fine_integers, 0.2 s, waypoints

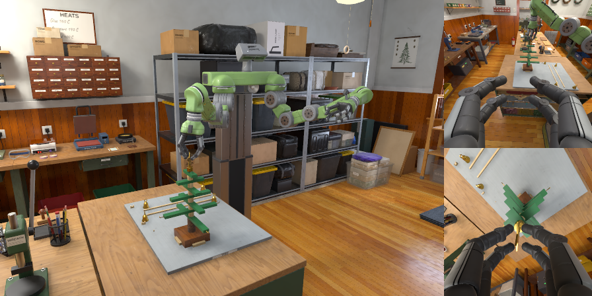R 522 -626 399, -3 -12 -99, 64 76 -11, 12, tips 18 -14 146, 18 14 147, -18 14 146, -18 -14 146. L 632 98 516, 2 -92 -39, -100 -3 0, 38, tips 18 27 147, 18 -27 147, -18 -27 147, -18 27 147. Base. Camera 1635 -1133 749, -83 49 -25, 51 86 0
52162,-62550,39879,10606,29415,-1935,1198,1841,-1427,14616,1842,1371,14662,-1842,1387,14642,-1842,-1436,14620,63200,9786,51635,15267,-14831,10038,3757,1842,2692,14657,1842,-2666,14667,-1842,-2708,14653,-1842,2711,14658,0,0,0

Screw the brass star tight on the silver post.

52103,-62693,39162,10668,29381,-1961,1179,1841,-1428,14612,1842,1361,14665,-1842,1310,14600,-1842,-1457,14629,63229,9768,51649,15322,-14879,9992,3772,1842,2642,14667,1842,-2679,14664,-1842,-2681,14668,-1842,2668,14670,-44,-31,6
